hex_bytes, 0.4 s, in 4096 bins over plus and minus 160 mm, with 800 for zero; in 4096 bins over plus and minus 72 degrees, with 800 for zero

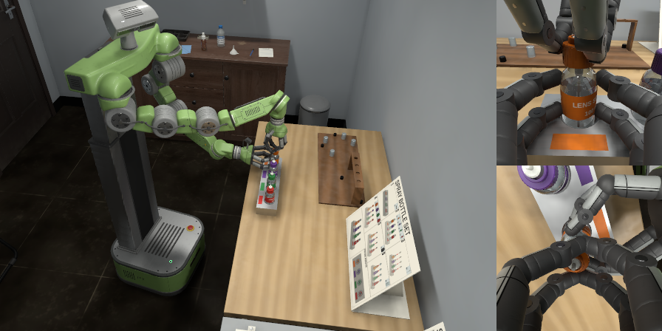R 142 1132 1451, 0 100 0, -89 0 45, 0, tips 20 1 140, 18 6 145, -18 4 143, -18 -5 144. L 134 1183 1448, 99 9 -12, -12 0 -99, 28, tips 19 21 146, 18 -23 146, -18 -23 146, -18 23 146. Base. Camera 1254, 1 65 76, 100 -2 0

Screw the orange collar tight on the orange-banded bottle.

8007FC8018007F8DAEFFF80C78E84A8008A28738008A887180076486B800800800800800800E4D800800800800800800800800800800800800800800800
